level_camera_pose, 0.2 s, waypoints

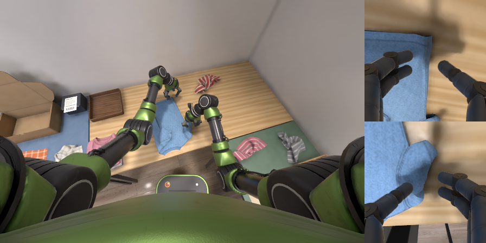R 56 769 367, -1 100 3, 95 0 31, 34, tips 0 -26 145, 12 25 146, -12 25 146. L -65 769 586, 0 100 0, 94 0 34, 35, tips 0 27 145, 12 -25 147, -12 -25 146. Base. Head 0 63. Camera 829, 0 89 45, 100 0 0
R514692342499600503595500531034t500500500i500500500m500500500 L484692397500600500594500534035t500500500i500500500m500500500 B500500500 E500500

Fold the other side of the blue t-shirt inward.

R514697342500600500597500523034 L484698397500600500594500534034
